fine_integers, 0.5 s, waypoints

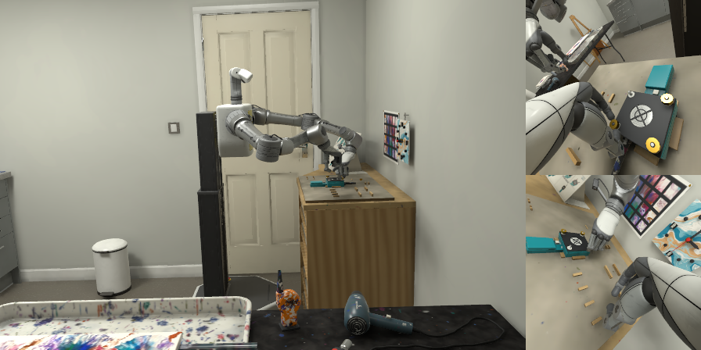R 549 -246 1024, 0 0 -100, 80 59 0, 6, tips 17 35 122, 18 67 124, 7 47 80, -10 44 71. L 630 -30 943, 1 2 -100, 58 81 2, 9, tips 17 -33 122, 18 -69 123, 7 -47 80, -11 -43 71. Base. Camera 313 -2492 1437, -5 98 -18, 100 4 -4
54886,-24644,102393,14136,28049,-4,626,1704,3462,12225,1838,6702,12400,663,4715,7988,-1048,4391,7139,63043,-3038,94262,9635,29830,331,914,1676,-3271,12190,1824,-6947,12326,674,-4661,7996,-1087,-4322,7132,0,0,0

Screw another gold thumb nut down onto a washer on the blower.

54855,-24709,102396,14137,28043,-15,606,1661,3508,12221,1829,6662,12384,656,4739,8014,-1050,4391,7064,62864,-2795,94235,-2928,31097,142,940,1696,-3344,12187,1822,-6963,12318,670,-4689,7977,-1091,-4326,7081,-2,-10,3
